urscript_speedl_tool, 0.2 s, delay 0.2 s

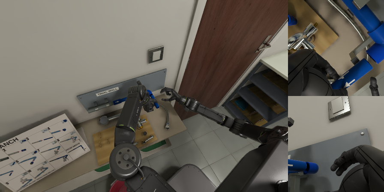R 105 681 498, -97 23 0, -18 -74 65, 36, tips 12 15 104, 20 64 105, 6 63 105, -9 34 55, -18 33 50. L 52 645 415, 80 50 33, 46 -87 19, 7, tips 14 -26 104, 13 -54 105, 6 -38 53, -8 -36 47, -18 -35 43. Base. Camera 826, -2 81 59, 100 2 0

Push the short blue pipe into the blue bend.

speedl(in_tool([0.000, 0.000, 0.000, 0.00, 0.00, 0.00]), a=5) # right
rq_move(141) # right
set_thumb([0.000, 0.000, 0.000]) # right
set_index([0.000, 0.000, 0.000]) # right
set_middle([0.000, 0.000, 0.000]) # right
set_ring([0.000, 0.000, 0.000]) # right
set_little([0.000, 0.000, 0.000]) # right
speedl(in_tool([0.010, -0.019, 0.004, 0.00, 0.24, 0.07]), a=5) # left
rq_move(255) # left
set_thumb([0.000, 0.000, 0.000]) # left
set_index([0.000, 0.000, 0.000]) # left
set_middle([0.000, 0.000, 0.000]) # left
set_ring([0.000, 0.000, 0.000]) # left
set_little([0.000, 0.000, 0.000]) # left
set_base([0.000, 0.000, 0.00])
